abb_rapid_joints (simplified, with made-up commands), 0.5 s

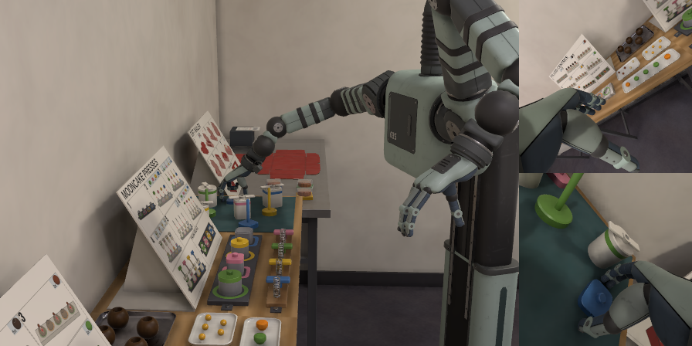R joints 153 102 9 86 33 17 -83, 413 -585 4, 0 0 -100, 90 -43 0, 61, tips 13 2 104, 20 76 105, 5 76 105, -8 34 56. L joints 156 11 -82 126 -62 -16 -48, 307 469 274, 0 0 -100, -100 0 0, 81, tips 13 10 103, 18 -89 104, 3 -89 105, -11 -90 102. Torso joints 807. Base. Camera 805 1329 625, -23 -94 -26, -97 25 -2
T_ROB_R: MoveAbsJ [153.1,101.7,8.6,85.5,33.0,16.9,-82.8], v10, fine, tool0;
T_ROB_R: g_MoveTo 60.9;
T_ROB_R: Set_thumb [12.5,2.4,104.5];
T_ROB_R: Set_index [19.9,75.7,105.2];
T_ROB_R: Set_middle [5.4,76.2,105.3];
T_ROB_R: Set_ring [-8.4,33.6,55.8];
T_ROB_L: MoveAbsJ [156.4,10.7,-82.2,125.6,-62.1,-15.7,-48.1], v10, fine, tool0;
T_ROB_L: g_MoveTo 80.6;
T_ROB_L: Set_thumb [12.6,10.3,103.3];
T_ROB_L: Set_index [17.8,-89.0,104.3];
T_ROB_L: Set_middle [3.3,-89.5,105.3];
T_ROB_L: Set_ring [-10.6,-90.1,102.1];
Set_torso [807.3];
Set_base [0.0,0.0,0.0];

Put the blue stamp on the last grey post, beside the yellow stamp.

T_ROB_R: MoveAbsJ [153.1,101.7,8.6,85.5,33.1,16.9,-82.8], v10, fine, tool0;
T_ROB_R: g_MoveTo 44.9;
T_ROB_R: Set_thumb [12.7,11.1,104.5];
T_ROB_R: Set_index [19.9,66.5,105.2];
T_ROB_R: Set_middle [5.4,68.3,105.2];
T_ROB_R: Set_ring [-9.1,33.6,55.4];
Set_base [0.0,0.1,0.0];
